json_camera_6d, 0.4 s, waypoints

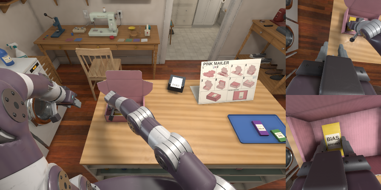R -164 104 947, 0 39 92, 100 0 0, 52. L -317 44 642, 3 33 94, 100 1 -3, 36. Base. Head 0 47. Camera 1650, 0 -68 -73
{"right": {"position": [-0.164, 0.104, 0.947], "rotation": [0.000, -0.922, 0.388, 1.000, 0.000, -0.001], "gripper": 0.052}, "left": {"position": [-0.317, 0.044, 0.642], "rotation": [0.016, -0.944, 0.331, 1.000, 0.006, -0.031], "gripper": 0.036}, "base": [0.000, 0.000, 0.000], "head": [-0.001, 0.821]}

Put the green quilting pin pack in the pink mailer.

{"right": {"position": [-0.162, 0.104, 0.947], "rotation": [-0.005, -0.918, 0.396, 1.000, -0.007, -0.004], "gripper": 0.066}, "left": {"position": [-0.317, 0.044, 0.641], "rotation": [0.013, -0.945, 0.327, 1.000, 0.003, -0.031], "gripper": 0.036}, "base": [0.000, 0.000, 0.000], "head": [0.001, 0.821]}
